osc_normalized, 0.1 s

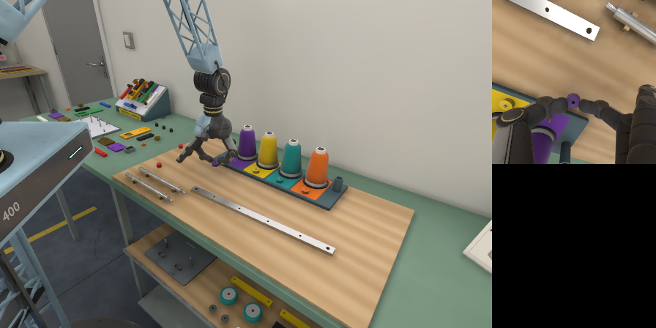R 458 427 57, -1 3 -100, -96 29 2, 16, tips 0 -22 158, 30 116 164, 0 18 160, -30 110 168. Base. Camera 531 -416 526, 3 87 -49, 100 -3 2

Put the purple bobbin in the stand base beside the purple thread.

[0.098, 0.067, 0.010, 0.000, 0.000, 0.000, 0.98, 0.000, 0.000, 0.000, 0.000, 0.000, 0.000, 0.000, 0.000, 0.000, 0.000, 0.000, 0.000, 0.000, 0.000, 0.000]
